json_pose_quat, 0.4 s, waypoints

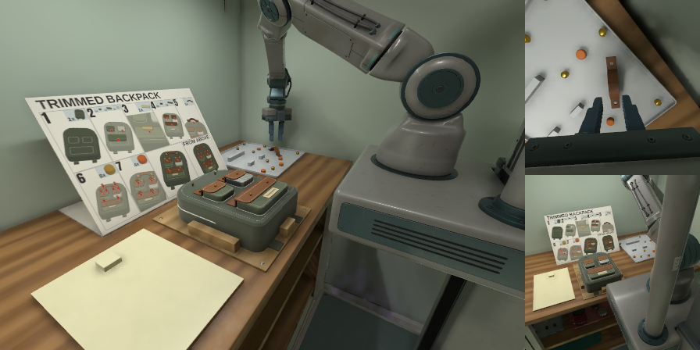R 535 -265 72, -1 0 -100, -60 -80 0, 28. Base. Camera 94 587 324, 46 -79 -40, -86 -52 3
{"arm": {"position": [0.535, -0.265, 0.072], "rotation": [0.001, -0.949, 0.316, 0.004], "gripper": 0.028}, "base": [0.000, 0.000, 0.000]}

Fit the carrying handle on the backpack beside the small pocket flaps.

{"arm": {"position": [0.539, -0.272, 0.063], "rotation": [-0.001, -0.950, 0.313, -0.001]}}
